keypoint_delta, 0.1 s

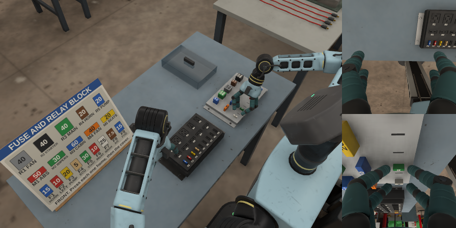R 290 981 715, -30 89 -34, 74 0 -67, 27, tips 19 -22 131, 19 22 131, -19 21 131, -19 -21 131. L -55 772 367, 0 100 0, 66 0 75, 112, tips 19 66 131, 19 -66 131, -19 -66 131, -19 66 131. Base. Camera 1026, -1 82 58, 100 2 0

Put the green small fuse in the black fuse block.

R500500499503500498496500504t500504500i500498500m500497500r500503500 L500500500 B500500500
